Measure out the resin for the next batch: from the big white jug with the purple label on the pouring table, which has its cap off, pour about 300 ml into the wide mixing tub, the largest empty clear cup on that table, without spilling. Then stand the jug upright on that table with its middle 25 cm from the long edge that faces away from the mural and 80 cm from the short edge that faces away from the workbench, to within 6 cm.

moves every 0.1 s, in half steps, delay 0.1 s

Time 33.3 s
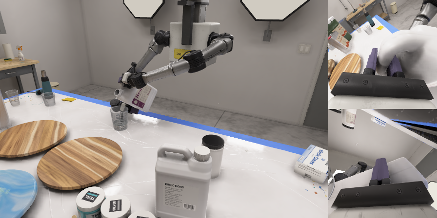C524 R458653582590508456533556576000e441612671 L436595572433523571568556546024e541554523

Le497486499
Le496486500
Le496488500
Le496488500
Le498486501
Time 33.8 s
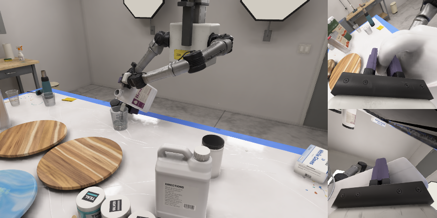C524 R458653582590508456533556576000e441613671 L436595572433523571568556546024e541554523

Le498486501
Le496488500
Le497490499
Le496488500
Le496486500
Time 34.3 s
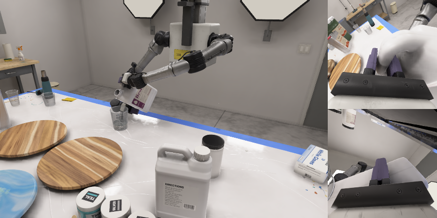C524 R458653582590508456533556576000e441613671 L436595572433523571568556546024e541554523

Le496488500
Le498486501
Le498486501
Le496488500
Le497488499
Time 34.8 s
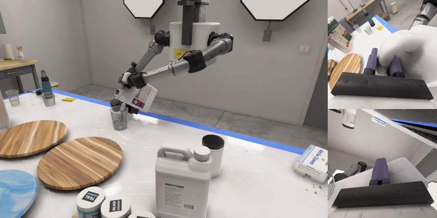C524 R458653582590508456533556576000e441612671 L436595572433523571568556546024e541554523

Le496488500
Le496486500
Le496488500
Le496488500
Le498486501
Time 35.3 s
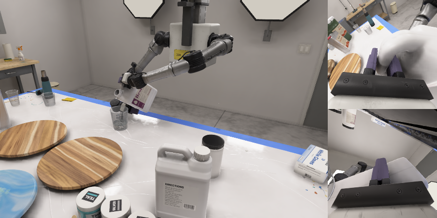C524 R458653582590508456533556576000e441613671 L436595572433523571568556546024e541554523

Le498486501
Le496488500
Le497490499
Le496488500
Le496486500
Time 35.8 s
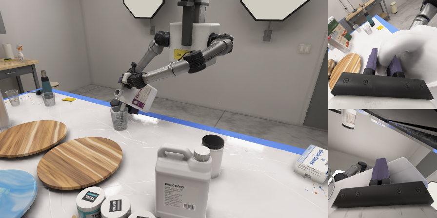C524 R458653582590508456533556576000e441613671 L436595572433523571568556546024e541554523

Le496488500
Le498486501
Le498486501
Le496488500
Le497488499
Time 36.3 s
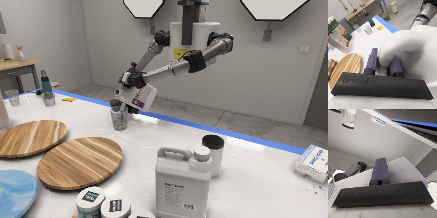C524 R458653582590508456533556576000e441612671 L436595572433523571568556546024e541554523

Le496488500
Le496486500
Le496488500
Le498486501
Le498486501
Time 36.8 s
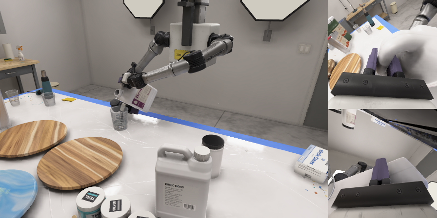C524 R458653582590508456533556576000e441613671 L436595572433523571568556546024e541554523

Le496488500
Le497490499
Le496488500
Le496486500
Le496488500
